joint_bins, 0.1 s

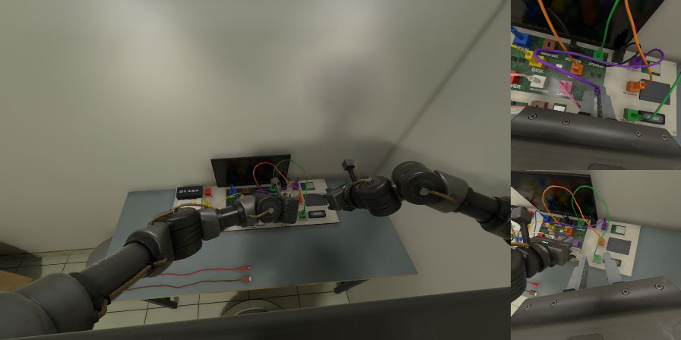R joints 36 58 -56 127 -52 -46 101, 468 -267 235, 55 24 -80, 41 -91 1, 29. L joints 44 -11 -86 59 -18 -69 102, 532 -130 93, 59 -3 -81, -3 -100 1, 8. Torso joints 917. Base. Head -5 52. Camera 126 -7 826, 61 -5 -79, -9 -100 0

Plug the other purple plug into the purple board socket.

128 128 128 128 128 128 128 67 128 127 126 124 130 131 128 0 128 128 128 128 128 128
